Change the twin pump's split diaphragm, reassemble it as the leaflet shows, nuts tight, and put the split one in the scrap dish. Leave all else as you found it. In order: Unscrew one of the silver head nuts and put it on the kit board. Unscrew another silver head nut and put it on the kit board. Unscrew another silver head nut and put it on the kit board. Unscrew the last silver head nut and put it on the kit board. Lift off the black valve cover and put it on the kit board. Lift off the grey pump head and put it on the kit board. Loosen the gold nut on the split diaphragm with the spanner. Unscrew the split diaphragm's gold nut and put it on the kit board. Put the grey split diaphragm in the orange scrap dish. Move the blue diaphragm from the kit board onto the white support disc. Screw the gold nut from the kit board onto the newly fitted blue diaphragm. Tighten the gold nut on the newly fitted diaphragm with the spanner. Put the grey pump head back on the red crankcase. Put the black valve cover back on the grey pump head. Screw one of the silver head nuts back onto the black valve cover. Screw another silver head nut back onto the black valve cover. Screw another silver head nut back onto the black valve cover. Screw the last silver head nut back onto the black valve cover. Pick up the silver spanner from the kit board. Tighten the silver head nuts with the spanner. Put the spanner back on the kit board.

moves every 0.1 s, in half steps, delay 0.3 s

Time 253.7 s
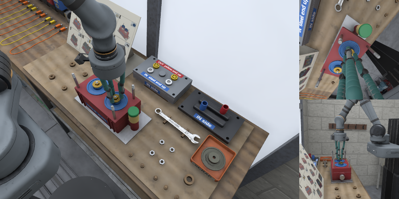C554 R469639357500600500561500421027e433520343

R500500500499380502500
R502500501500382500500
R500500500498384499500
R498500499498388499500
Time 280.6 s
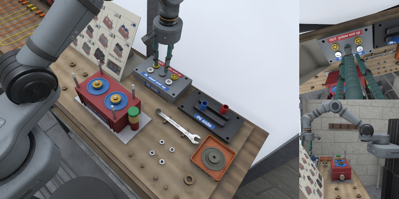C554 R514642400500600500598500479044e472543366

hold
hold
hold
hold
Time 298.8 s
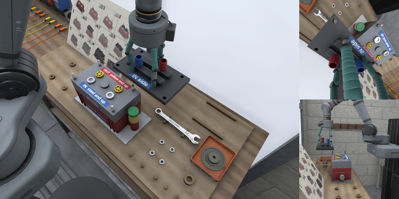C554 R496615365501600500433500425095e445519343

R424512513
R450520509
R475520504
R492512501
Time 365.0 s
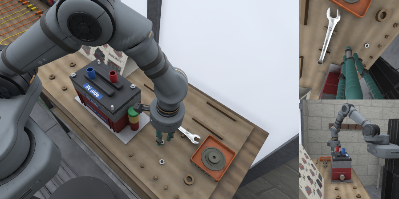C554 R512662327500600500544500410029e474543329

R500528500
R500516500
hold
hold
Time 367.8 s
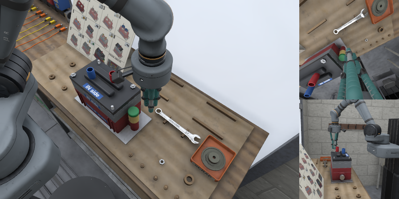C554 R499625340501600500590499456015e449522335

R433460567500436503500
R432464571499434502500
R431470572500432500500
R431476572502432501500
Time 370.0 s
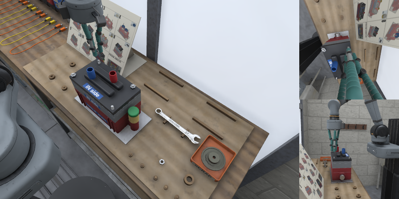C554 R451616391500600500513500599015e417517350

R500528500501500498500
R500522500
R500518500
R500514500
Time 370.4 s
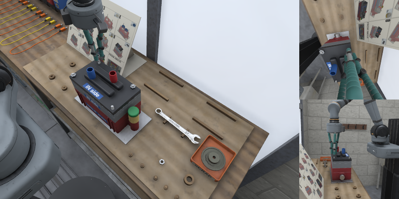C554 R451622391500600500513500599015e418518352

R500510500
R500506500
hold
hold
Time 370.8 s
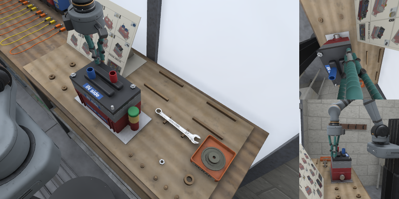C554 R451626391500600500513500599015e419519353

hold
R500502500
R500506500
R500506500
R500504500
R500502500500506500500
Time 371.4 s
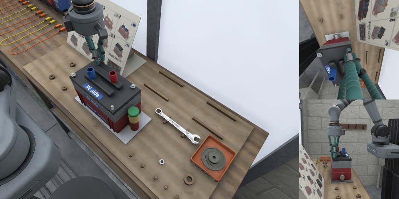C554 R451627391500600500513500599015e419519353

R500502500500518500500
R500502500500534500500
R500502500500550500500
R500502500500576500500
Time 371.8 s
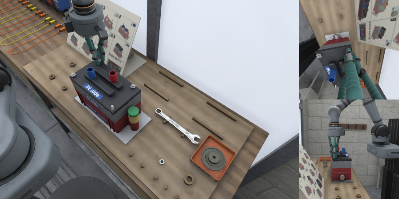C554 R451627391500600500515500599015e419520354

R500502500500598500506
R500502500502606501500
R500502500502608501500
R500502500502608501500e493510499
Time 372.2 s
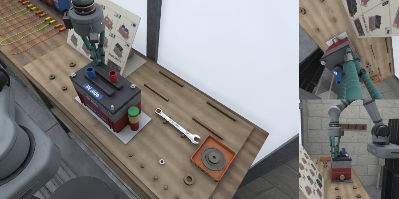C554 R451627391500600500552500585015e419520354

R500502500500608500500
R500502500500608500500
R500502500502610501500
R500502500502608501500
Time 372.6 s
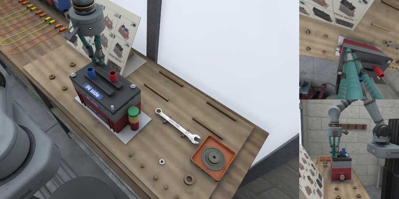C554 R451627391500600500598500520016e418521354

R500502500502608501500
R500502500502608501500
R500502500500608500500
R500502500500608500500
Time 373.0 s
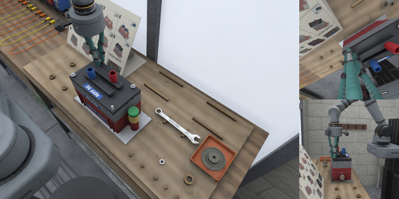C554 R451627391500600500581500442016e417522354

R500502500502608501500e495508496
R500502500502608501500
R500502500500610500500
R500502500500608500500
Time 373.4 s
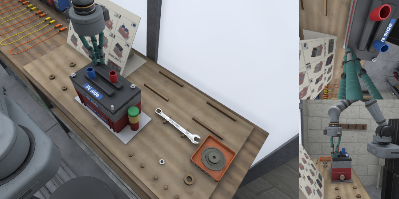C554 R451628391500600500513500401016e416523354

R500502500502608501500
R500502500502610501500
R500502500500608500500
R500502500500608500500
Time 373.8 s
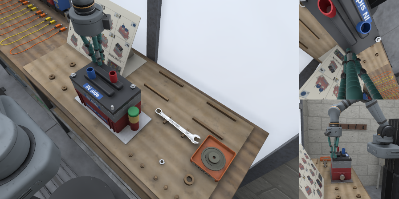C554 R451628391500600500436500423016e416524353

R500502500502608501500e497512497
R500502500502608501500
R500502500500600500500
R500502500500562500500
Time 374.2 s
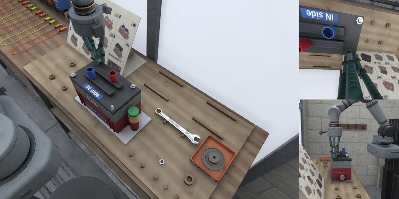C554 R451628391500600500400500495016e415525353

R500502500500522500500
hold
hold
R500502500500490500511
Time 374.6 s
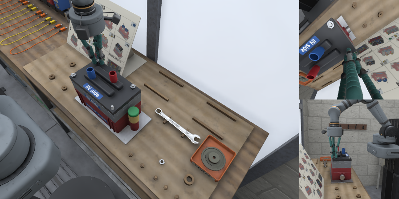C554 R451628391500600500419500559016e415526352

R500500500500474500500
R500498500500436500500
R500494500498400499500
R500496500498384499500
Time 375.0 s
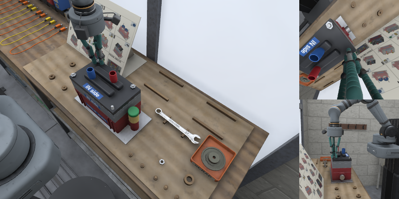C554 R451628391500600500419500558016e415526352

R502498501500382500500
R500500500500384500500
R500500500500382500500e502502501
R500500500498382499500
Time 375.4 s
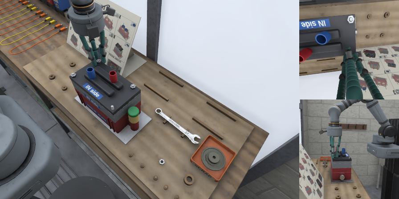C554 R451627391501600500400501496027e415525353

R500500500498384499500
R500500500500382500500
R502500501500382500500
R500500500500382500500
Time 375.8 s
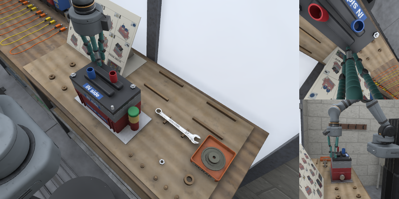C554 R451627391500600500441500419027e415524353

R498500499498384499500
R500500500498384499500
R500500500500382500500
R501500498499382502500e501504498
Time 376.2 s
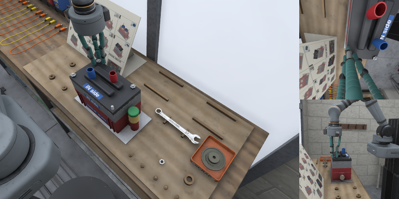C554 R451627391500600500527500404027e416523353

R501500498498382499500
R500500500498382499500
R500500500500382500500
R502502501500382500500
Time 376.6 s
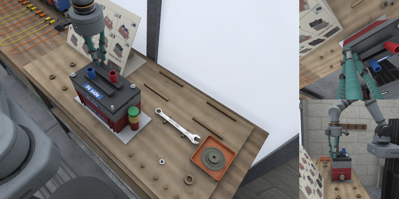C554 R451627391500600500592500460027e417522353

R500500500498384499500
R500500500498382499500
R500500500498386499500
R500502500500414500500
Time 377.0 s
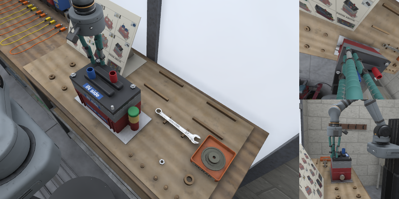C554 R451627391500600500588500547027e418521353

R500504500500446500486
R500504500500468500500
R500502500500490500500
R500502500500542500500
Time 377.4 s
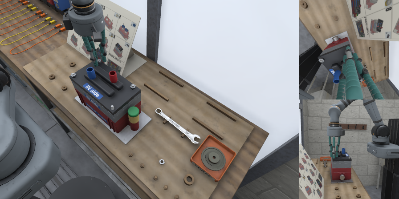C554 R451627391500600500528500596027e419520354

R500500500500590500500
R500500500502610501500
R500500500502616501496
R500500500502616501500e490512499
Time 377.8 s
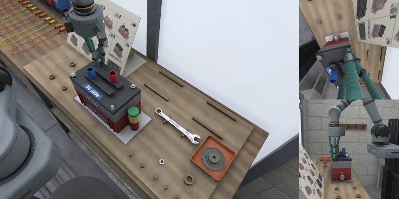C554 R451628391500600500527500596016e419520354

R500500500502614501500
R500500500502614501500
R500500500502616501500
R500500500502616501500
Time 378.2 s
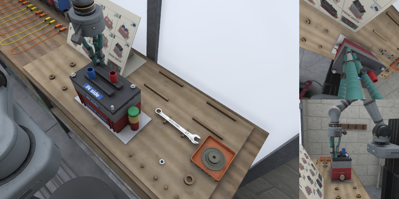C554 R451628391500600500590500543016e418521354

R500500500502614501500
R500500500502614501500
R500500500502614501500
R500500500500614500500
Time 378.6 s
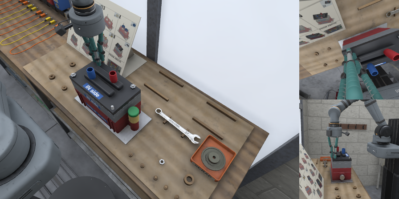C554 R451628391500600500591500458016e417522354

R500500500500616500500
R500500500502614501500
R500500500502616501500e495508496
R500500500502614501500
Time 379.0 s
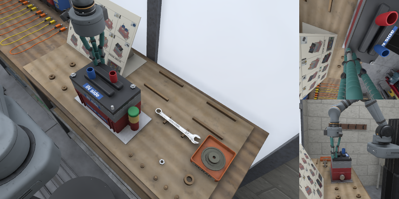C554 R451628391500600500526500404016e417523354

R500500500500614500500
R500500500500616500500
R500500500502614501500
R500500500502616501500
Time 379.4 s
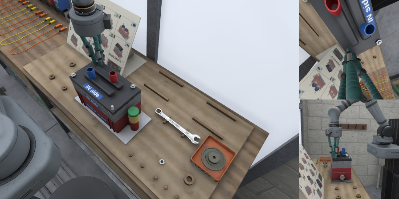C554 R451628391500600500443500418016e416524353

R500500500500614500500
R500500500500614500500e493508496
R500500500500606500500
R500500500500564500500
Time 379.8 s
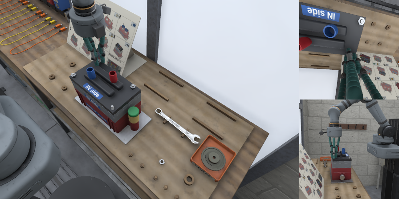C554 R451628391500600500400500491016e416525353

R500500500500524500500
hold
hold
R500498500500490500511
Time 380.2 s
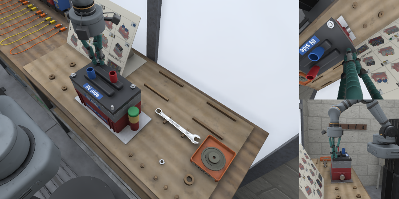C554 R451628391500600500419500558016e415526353

R500498500500474500500
R500496500500436500500
R500496500500400500500
R500498500500386500500
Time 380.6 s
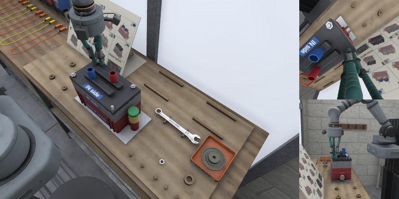C554 R451628391500600500418500558016e415526353

R500498500500382500500
R500500500498382499500
R500500500498382499500e500502503
R500500500500382500500
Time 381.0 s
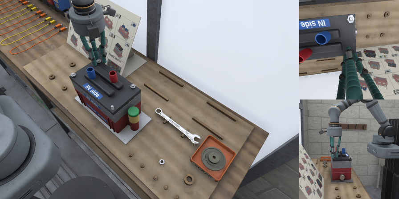C554 R451627391500600500400500496027e415525353

R498500499500382500500
R501500498500382500500
R502500501500382500500
R500500500500382500500
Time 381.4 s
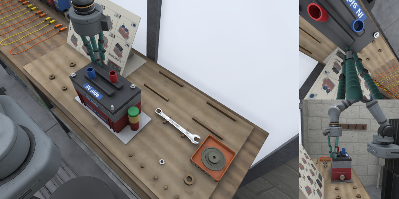C554 R451627391500600500440500420027e416524353

R500500500498382499500
R500500500498382499500e502498501
R500500500500382500500
R500500500500382500500
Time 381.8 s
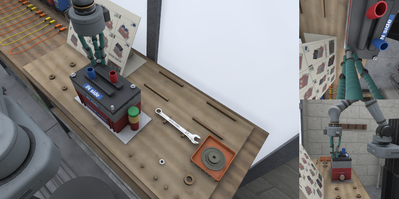C554 R451627391500600500526500404027e416523353

R500500500498384499500
R503500500498382499500
R500500500498382499500e502498501
R500500500500382500500
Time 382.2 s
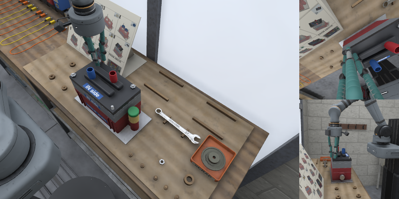C554 R451627391500600501592500460027e417522353

R498500499500384500500
R500500500498382499500
R502502501498386499500
R500502500498416499500
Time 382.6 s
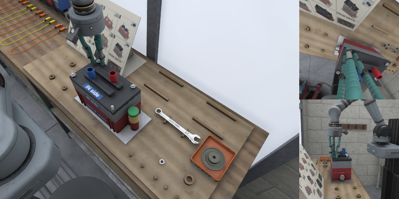C554 R451627391500600500588500547027e418521354

R500504500500448500485e499504502
R500504500500468500500
R498502499500490500500
R500500500500540500500
